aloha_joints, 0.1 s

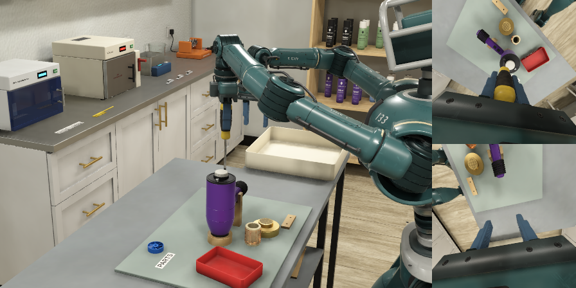R joints 113 47 -102 90 -75 95 -43, 494 -258 1113, 0 -1 -100, 100 -8 0, 52. L joints 111 1 -91 53 -72 102 -104, 526 -14 1177, 0 0 -100, -38 93 0, 29. Torso joints 430. Base. Camera 143 1372 1622, 27 -90 -33, -96 -29 2
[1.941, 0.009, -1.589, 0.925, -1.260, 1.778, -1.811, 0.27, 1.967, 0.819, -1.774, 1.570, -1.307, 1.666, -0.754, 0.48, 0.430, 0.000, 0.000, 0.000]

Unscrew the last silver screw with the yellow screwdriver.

[1.942, 0.010, -1.605, 0.929, -1.249, 1.765, -1.577, 0.01, 1.966, 0.817, -1.774, 1.566, -1.307, 1.666, -0.756, 0.48, 0.430, 0.000, 0.000, 0.000]
